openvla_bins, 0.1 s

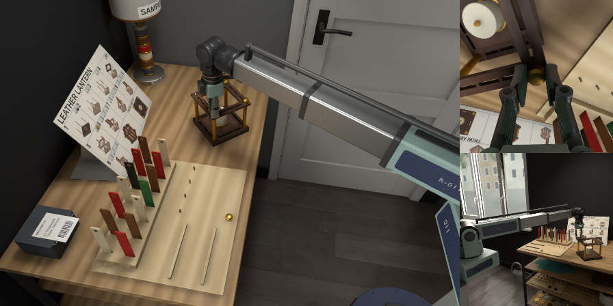R -55 -143 1159, -1 67 74, 33 70 -64, 22. Base. Camera 917, 1 -68 -74

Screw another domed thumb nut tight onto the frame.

128 128 128 128 155 157 32 128 128 128
